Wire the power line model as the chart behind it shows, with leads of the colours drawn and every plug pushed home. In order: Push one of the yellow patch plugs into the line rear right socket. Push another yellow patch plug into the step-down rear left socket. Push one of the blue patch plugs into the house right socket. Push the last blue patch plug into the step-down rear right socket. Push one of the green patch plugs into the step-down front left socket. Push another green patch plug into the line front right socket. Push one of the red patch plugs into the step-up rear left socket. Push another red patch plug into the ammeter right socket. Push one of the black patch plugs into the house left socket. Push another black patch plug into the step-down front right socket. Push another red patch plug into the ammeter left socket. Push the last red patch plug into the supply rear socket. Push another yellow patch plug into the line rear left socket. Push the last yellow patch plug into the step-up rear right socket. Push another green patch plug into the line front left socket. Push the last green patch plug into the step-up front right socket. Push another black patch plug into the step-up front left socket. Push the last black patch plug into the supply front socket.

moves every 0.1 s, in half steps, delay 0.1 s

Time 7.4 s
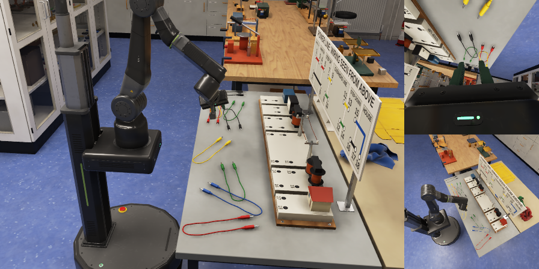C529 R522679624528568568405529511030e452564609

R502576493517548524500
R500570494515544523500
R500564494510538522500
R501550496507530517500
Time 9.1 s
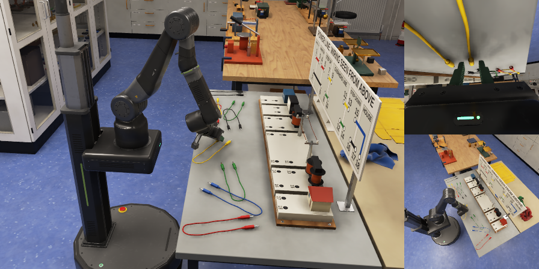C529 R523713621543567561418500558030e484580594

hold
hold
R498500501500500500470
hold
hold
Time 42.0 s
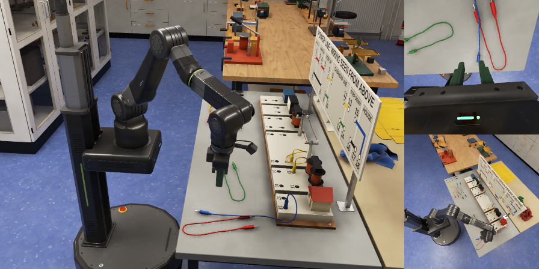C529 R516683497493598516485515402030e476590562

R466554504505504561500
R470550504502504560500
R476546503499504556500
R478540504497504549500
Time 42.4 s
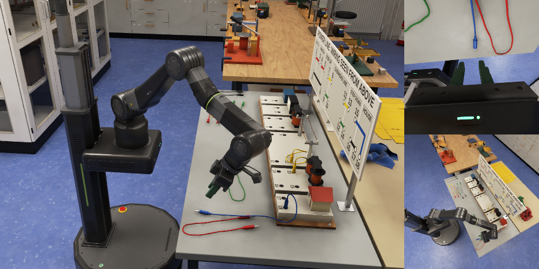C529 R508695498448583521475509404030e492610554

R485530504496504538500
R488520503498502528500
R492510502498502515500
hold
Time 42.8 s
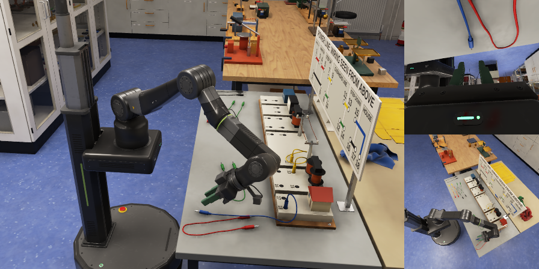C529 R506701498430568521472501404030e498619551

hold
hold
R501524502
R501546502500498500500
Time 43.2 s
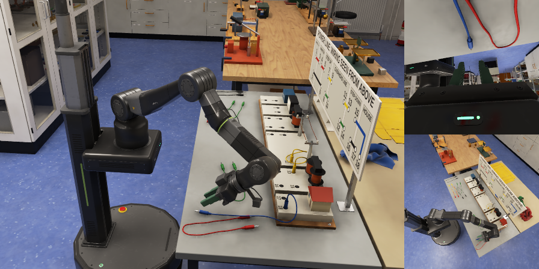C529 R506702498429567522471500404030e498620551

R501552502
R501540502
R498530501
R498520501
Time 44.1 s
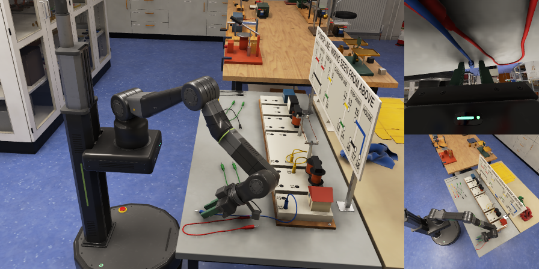C529 R506714498429567521472500404030e501627549

hold
hold
hold
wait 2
R505480505499500498500
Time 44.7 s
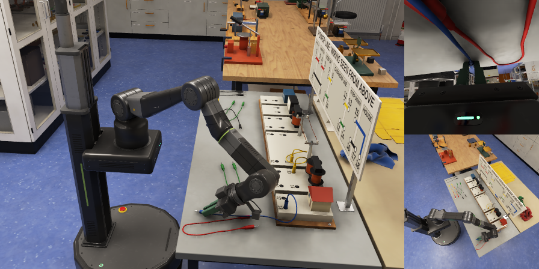C529 R506714498429567521472500404011e501627549

R512458507498498494500
R524430510497496482500
R533414513495492468500
R547404518491490455500
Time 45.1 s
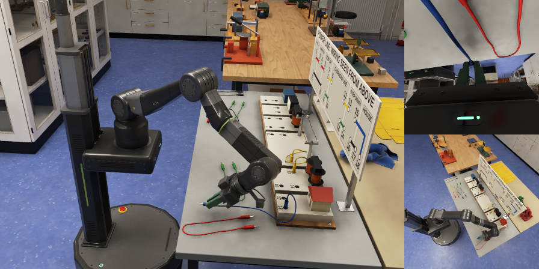C529 R511701500437576517475501403011e497615555

R561406524491488448500
R575420529492486444500
R584436530492486444500
R590454531492486444500
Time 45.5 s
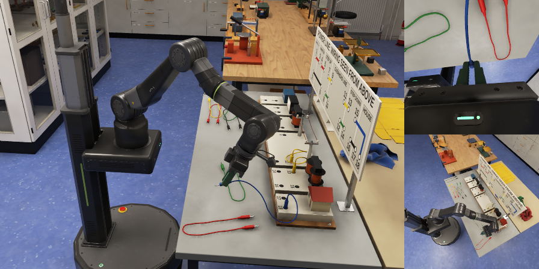C529 R526685505470595507486503401011e488595567

R595470533494488441500
R599482534496490441500
R601486534496492441500
R606488536496494441500
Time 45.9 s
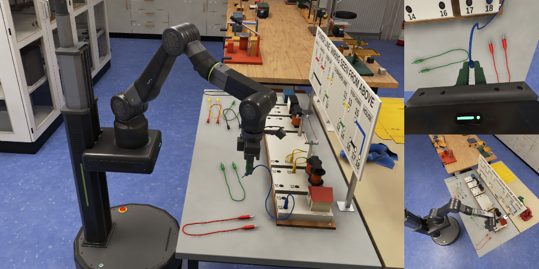C529 R548680511511599502495503400011e483587574

R611490539496496441500
R619494539496500441500
R621500538494502441500
R612514537495504452500
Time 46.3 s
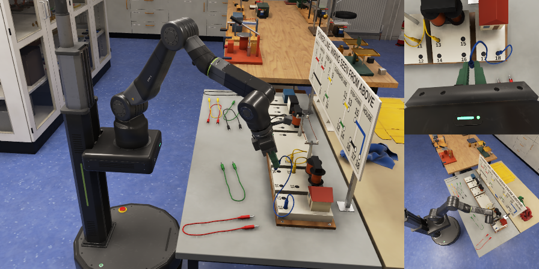C529 R570679518547589499497501400011e483585578

R594530531496504464500
R562546522499504475500
R530552512500504485500
R510550505
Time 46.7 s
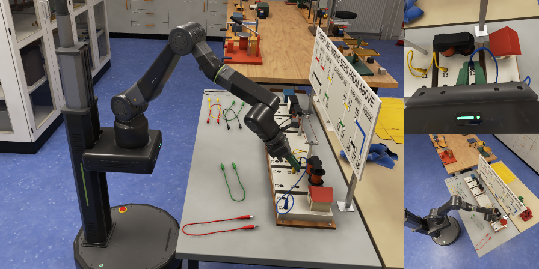C529 R587687524567575495493500400011e490590578

R503544503
R500526500
R498508501
hold
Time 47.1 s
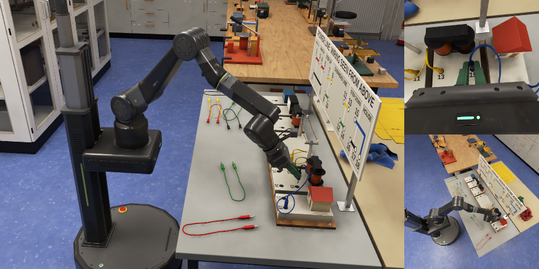C529 R588693524567574495493500400011e492593576

hold
R497506503
R497514503
R499514502
R499510502
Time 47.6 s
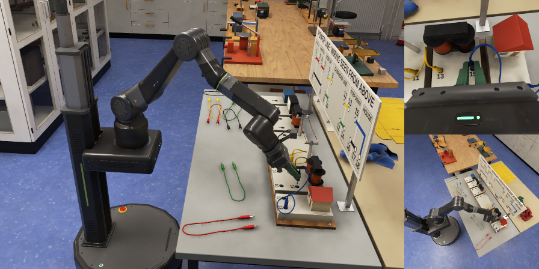C529 R588695524567574495493500400011e493594576

R499506502
R498508501
R498508501
R499508502
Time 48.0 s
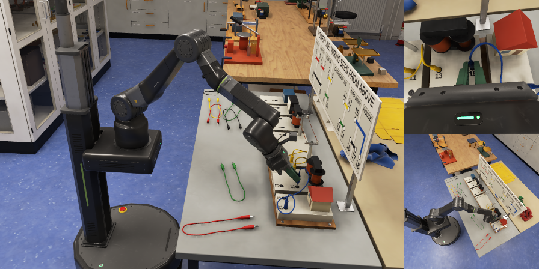C529 R588697524567574495493500400011e494595575

R499510502501500502500
R499514502
R499518502501500504500
R499520502
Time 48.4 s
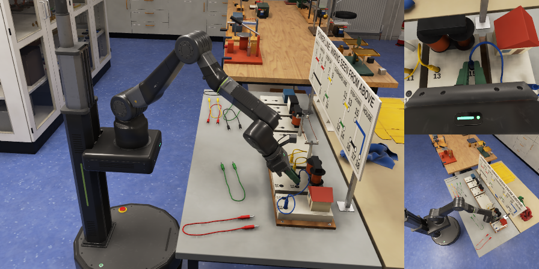C529 R588700524567575495493500400011e495596575

R497520503
R497526503
hold
hold
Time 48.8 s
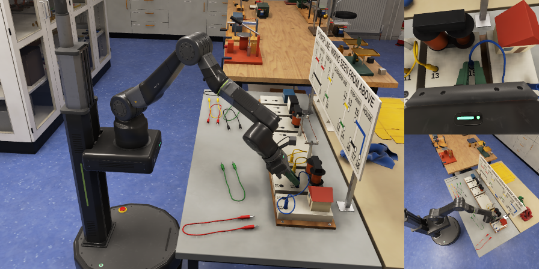C529 R588701524567574495493500400011e495597574

R499508502
R499500502502500506519
R497498503
hold
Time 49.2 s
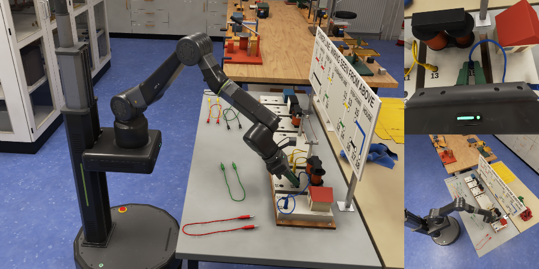C529 R588701524566575495493500400011e495597575

R497498503
hold
R499496502
R497492503
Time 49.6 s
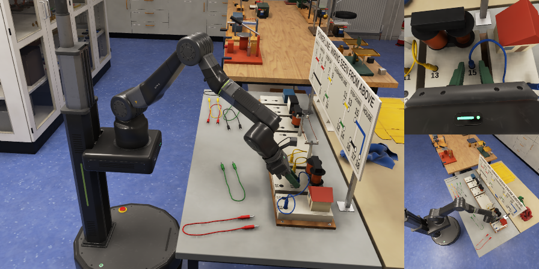C529 R588701524565576495493500400030e495597575

R490476503498500499500
R478456504497502497500
R458432514
R438422532502500499500
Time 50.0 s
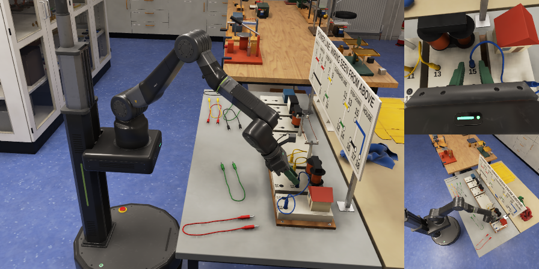C529 R585695524566575494492499400030e490590578

R422430555514504504500
R415452572526510511500
R420474577540516518500
R427490571550522521500
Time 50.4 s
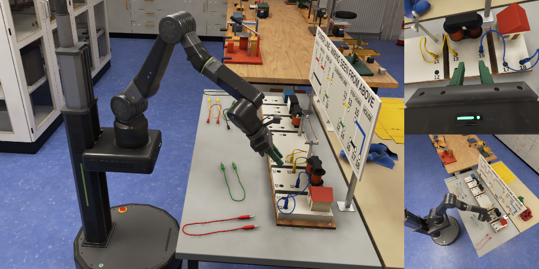C529 R571683534564577499488508401030e479580584

R435502562553526526500
R442506558552526529500
R446512553549528532500
R449514548547528534500
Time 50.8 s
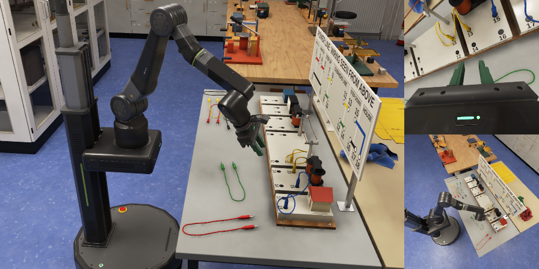C529 R556683549549584521464541416030e472575587

R454518544546528537500
R462522540543526540500
R465526537541526540500
R468528532539526543500
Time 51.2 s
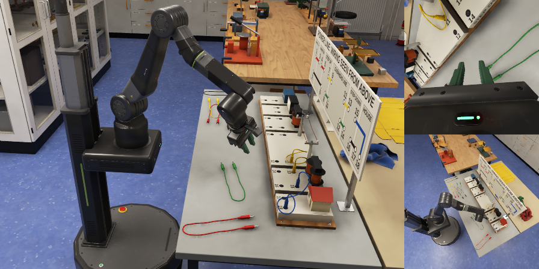C529 R548686557534586537440551439030e474577586

R469528530536524546500
R474530526534524546500
R476530526531522549500
R477532523529520550500
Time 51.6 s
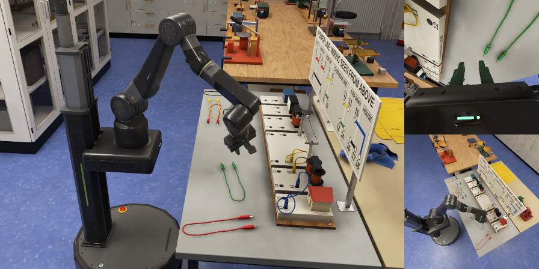C529 R541693564513581558413537469030e484585579

R481530522526518549500
R483528520521516546500
R485522515517512537500
R491514511512508526500
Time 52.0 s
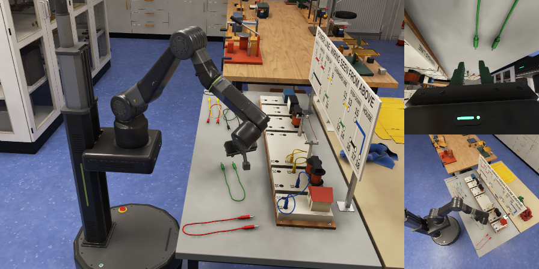C529 R538699567496571570402511483030e491593574

R495506505506504513500
R497502503
hold
hold
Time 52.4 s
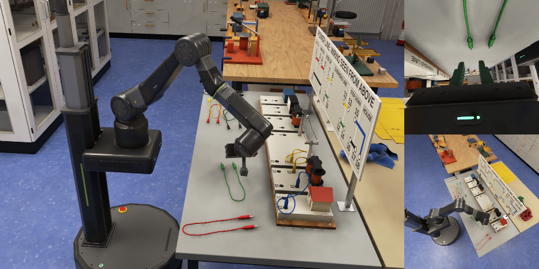C529 R537701568491567574401500487030e494597572

R498522501
R500546500
R500552500
R498542501
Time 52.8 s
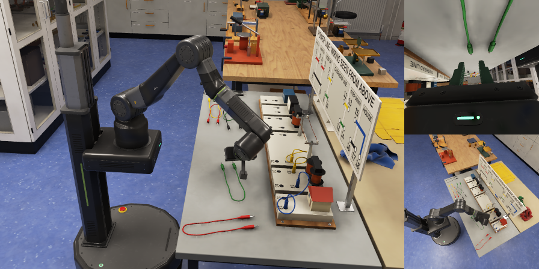C529 R537708568491567574401500487030e497601570

R497530503
R499518502
R499508502
hold
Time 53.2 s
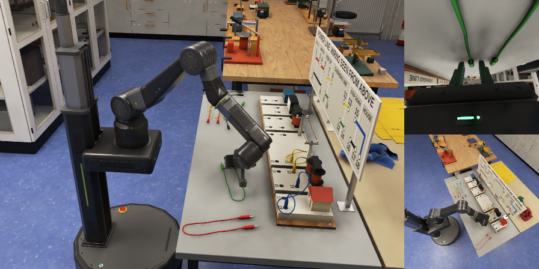C529 R537714568491567574401500487030e499603569

R498500501
R498500501500498500470
hold
hold
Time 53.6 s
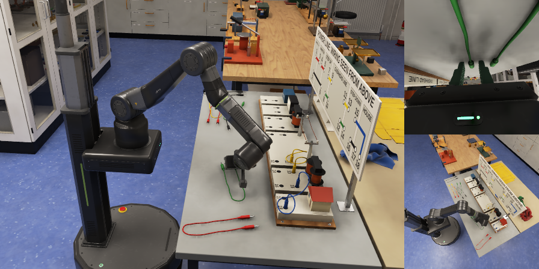C529 R537714568490566574401500487029e499604569

hold
hold
R499500502498500501500
hold
hold
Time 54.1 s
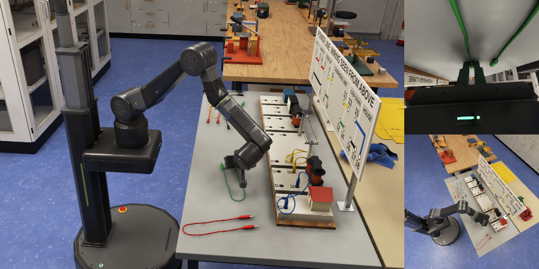C529 R536714568490567574401500487010e499604569

R502480499499498496500
R506458498497498490500
R511438495491494476500
R514432492485488463500
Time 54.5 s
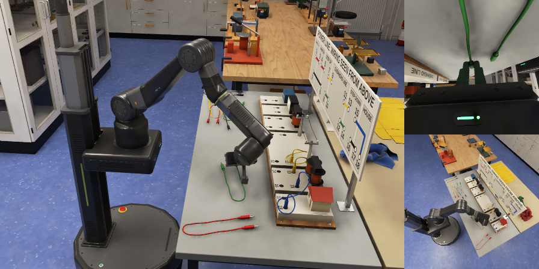C529 R538707567495569572402508485010e495598572

R520432488482484451500
R525436487479482448500
R529440485475480449500
R531446485473478449500
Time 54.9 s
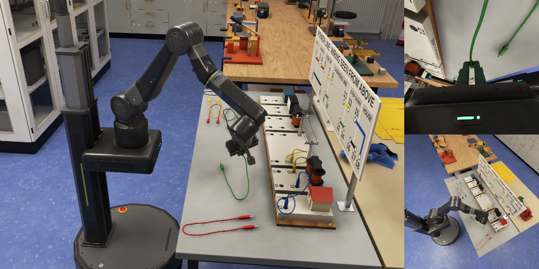C529 R543694564511578562411536471010e487588577

R534452482471478450500
R536458479470476452500
R536464481468474453500
R538470481466474455500
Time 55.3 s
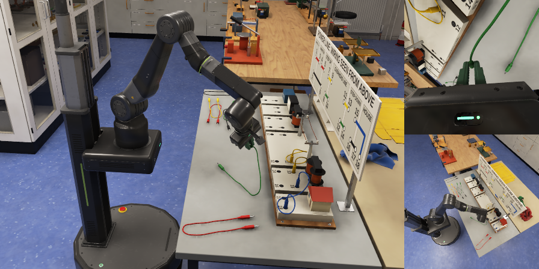C529 R550685560530582548435555447010e479580582

R540476478465474458500
R540480478462472461500
R540484480460472462500
R540488480459472464500
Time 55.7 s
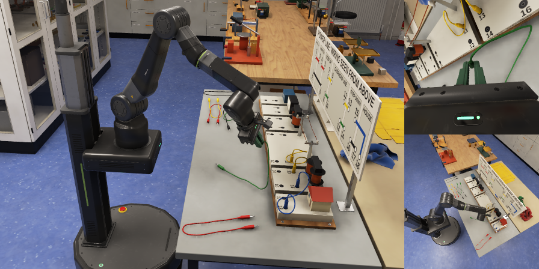C529 R559680555546582534466552422010e475577586

R541492478457472466500
R543494477456472469500
R546506479454472471500
R546520479454472476500
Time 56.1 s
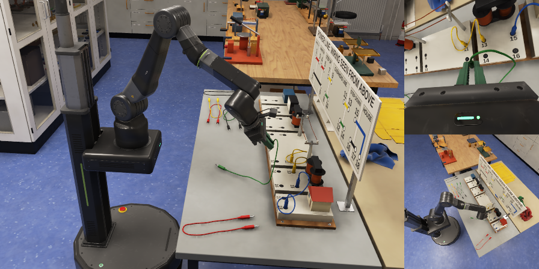C529 R569679550560578520494529404010e475577587

R537538483458476483500
R524550491466480489500
R510552497479488493500
R502544499
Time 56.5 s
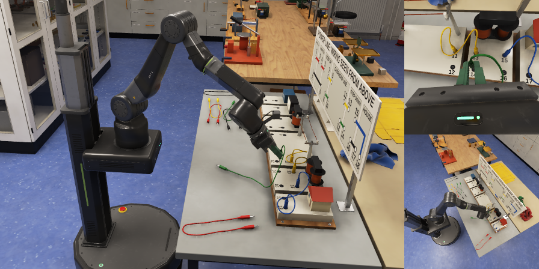C529 R576690547566575509513500401010e483582585

R498526501
hold
hold
hold
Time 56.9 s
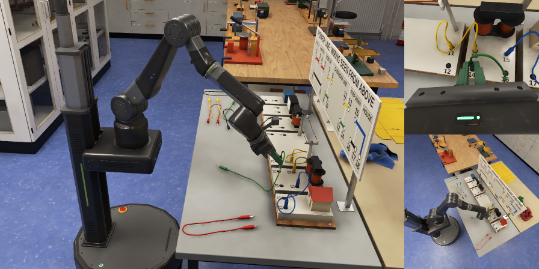C529 R576693547566574509513500401010e484583584

R497506503
R496512501
R498514501
R498510501
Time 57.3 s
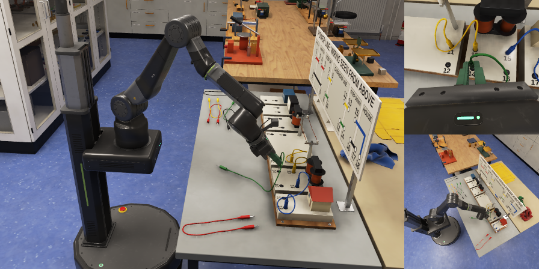C529 R576695547566574509513500401010e485584583

R499508502
R499508502
R499508502
R499508502
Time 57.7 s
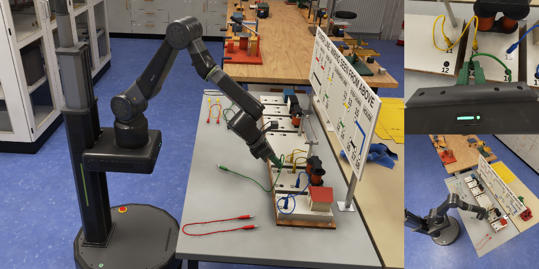C529 R576698547566574509513500401010e486585583

R499510502501500502500
R499514502
R499518502499500504500
R499518502
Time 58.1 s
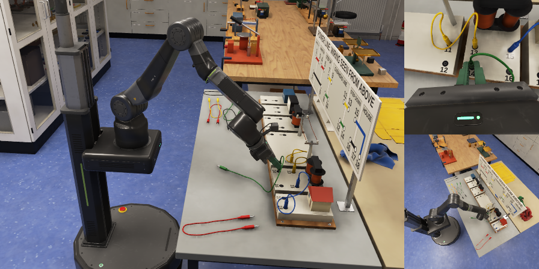C529 R576700547566575509513500401010e487586582

R499520502
R499526502
R499524502
hold
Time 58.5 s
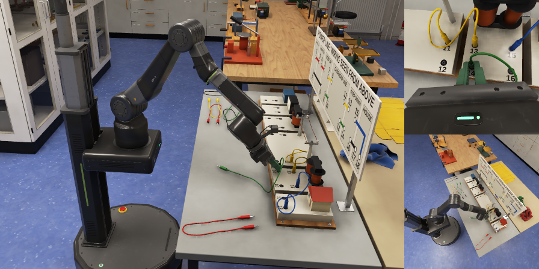C529 R576701547566575508513500401011e488587582

hold
hold
R499508502
R499500502501500504520
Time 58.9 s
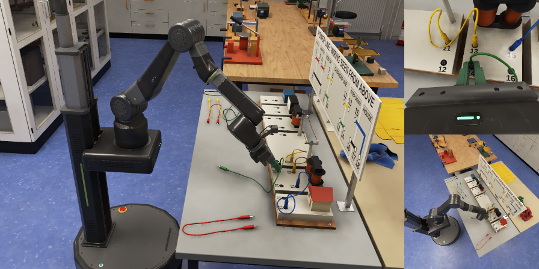C529 R576701547566574508513500401010e488587581

R499498502
hold
hold
hold
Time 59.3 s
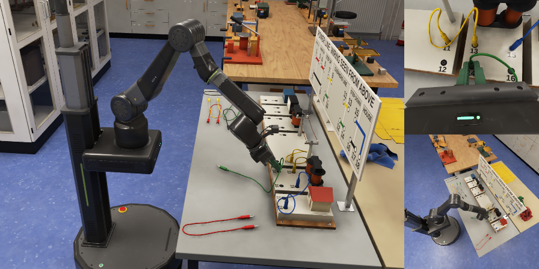C529 R576701547565575509513500401030e488587582

hold
R496494501
R487478499498500501500
R479458500498500499500
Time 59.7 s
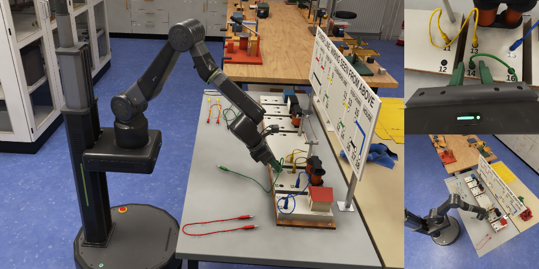C529 R575700547565576509513500401030e487586582

R467434501
R455418504
R440408515505500505500
R426408525513502511500
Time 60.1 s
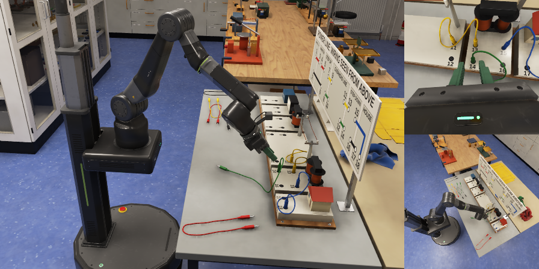C529 R568686547565575508513500401030e479579586

R412428533523506523500
R405454538532510532500
R412484535535514542500
R423510530534514546500
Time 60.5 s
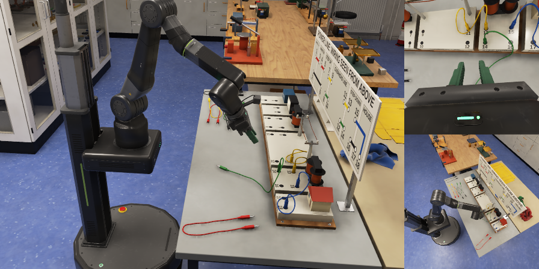C529 R547673555549585522503523403030e462569594

R437530526531514549500
R448540521527514551500
R459542518524514554500
R465544516520514555500
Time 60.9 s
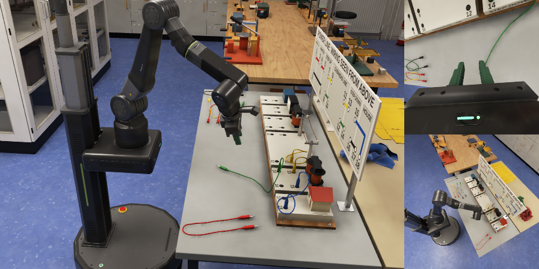C529 R537679559524591534485539409030e466571592

R471544515516512556500
R473542514514512556500
R474542512510512555500
R476540511506512557500
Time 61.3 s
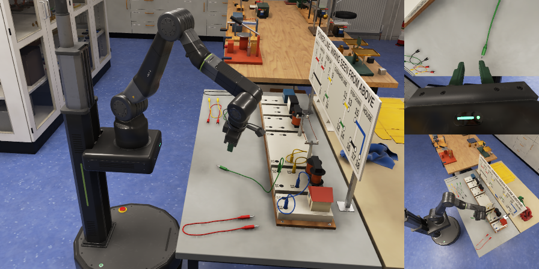C529 R530689562486588545457536417030e482582585

R478538510502510558500
R482538509499508556500
R484534509496506551500
R486530508494506545500
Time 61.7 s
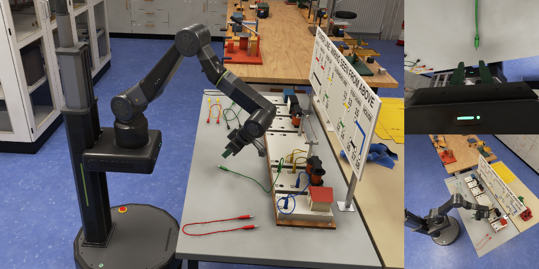C529 R527697564458578547442518420030e493591582

R488522508495504535500
R491514507497502526500
R495506504498500513500
hold
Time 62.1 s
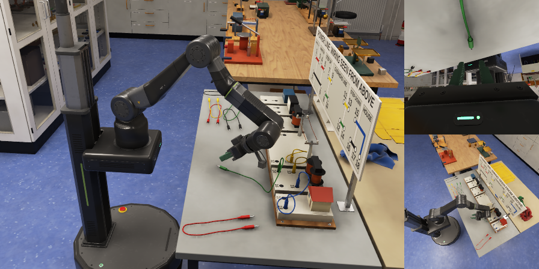C529 R525701565442567546438500422030e503601581

hold
R498522501
R500546500
R500552500
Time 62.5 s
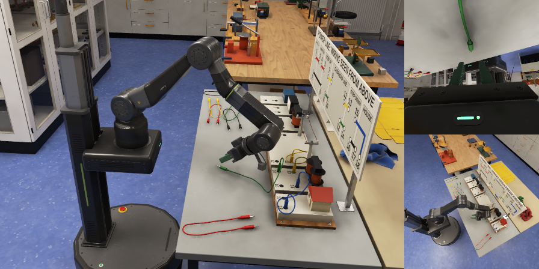C529 R525705565442567546438500421030e504602581

R500542500500498500500
R498530501
R498520501
hold
